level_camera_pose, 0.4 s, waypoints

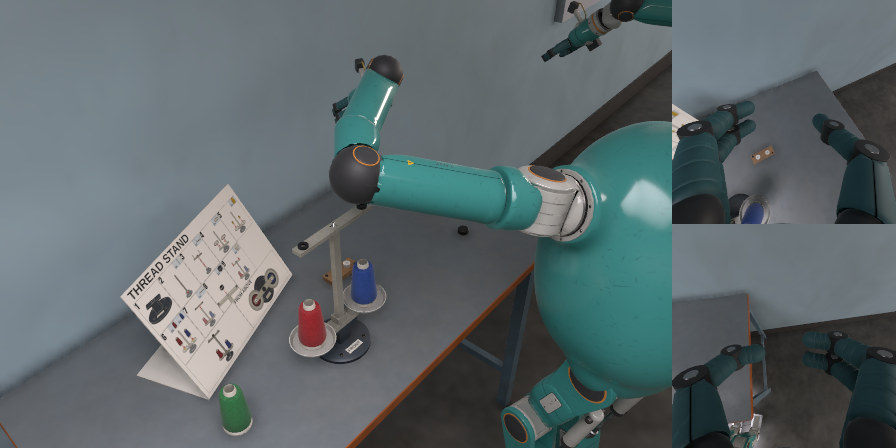R 541 654 1547, -46 71 54, 76 0 65, 37, tips 0 -28 129, 12 26 130, -12 26 130. L 18 654 1261, -22 70 68, 95 0 31, 64, tips 0 41 145, 12 -40 147, -12 -40 147. Base. Camera 1088, -3 61 79, 100 5 0
R635664637454571554576500565037t500500500i500500500m500500500 L504663565478570568595500531064t500500500i500500500m500500500 B500500500

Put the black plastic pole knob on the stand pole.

L507662566478570568595500530058t500495500i500505500m500505500
